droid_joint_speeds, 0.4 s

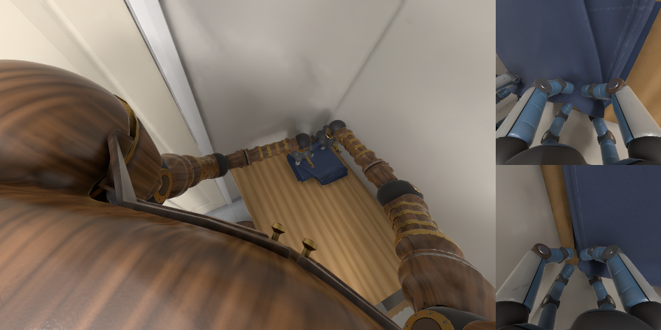R joints 21 53 -85 55 36 -55 -49, 885 -129 60, 43 -2 -90, -8 100 -6, 34, tips 0 -26 179, 20 -2 176, 0 28 180, -26 0 179. L joints 23 28 -70 83 15 -74 57, 708 -25 59, 36 -10 -93, -92 -17 -34, 28, tips 0 21 174, 26 0 178, 0 -27 178, -28 -1 179. Torso joints 568. Base. Camera 92 28 972, 39 20 -90, 46 -89 0

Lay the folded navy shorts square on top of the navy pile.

[-0.01, 0.01, 0.01, -0.02, 0.01, 0.00, -0.01, 0.79, 0.000, -0.009, -0.001, 0.023, 0.005, 0.001, 0.000, 0.006, -0.002, -0.006, 0.000, 0.000, -0.02, 0.02, 0.02, -0.02, 0.02, 0.00, -0.01, 0.69, 0.000, 0.038, 0.003, 0.018, 0.000, -0.002, 0.000, -0.008, 0.001, -0.022, 0.001, -0.002, 0.000, 0.000, 0.000, 0.000]
